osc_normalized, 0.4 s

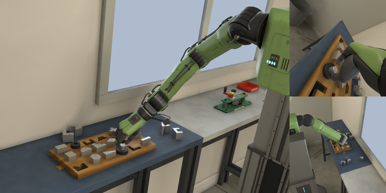R 316 -457 65, 3 -38 -93, 100 5 1, 19, tips 15 23 124, 15 70 126, 6 43 73, -10 40 66. Camera 1169 506 786, -65 -67 -37, -74 66 12

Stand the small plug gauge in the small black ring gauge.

[-0.161, -0.076, 0.140, 0.026, 0.084, -0.279, 0.61, 0.000, 0.000, 0.000, 0.000, 0.000, 0.000, 0.000, 0.000, 0.000, 0.000, 0.000, 0.000]
